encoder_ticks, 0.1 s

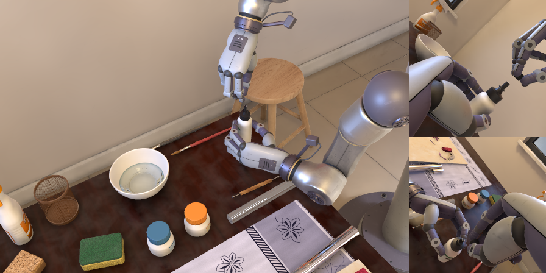R joints -36 63 43 2 54 -33, 597 171 205, 1 -1 -100, 41 91 -1, 4, tips 17 40 137, 23 61 138, 5 59 137, -11 28 71. L joints 19 53 124 -51 -79 68, 588 186 112, 36 -93 -5, -93 -35 -11, 30, tips 16 -28 136, 25 -75 137, 6 -74 138, -14 -73 134. Camera 531 990 901, 14 -69 -71, -99 -12 -7
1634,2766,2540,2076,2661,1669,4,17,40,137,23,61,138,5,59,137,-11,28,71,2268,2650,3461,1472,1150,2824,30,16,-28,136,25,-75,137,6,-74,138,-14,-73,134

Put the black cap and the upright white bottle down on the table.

1639,2763,2566,2029,2617,1753,0,16,50,133,23,55,136,5,55,135,-11,28,71,2220,2651,3515,1621,1090,2773,16,18,-58,125,26,-62,134,5,-61,132,-16,-69,133
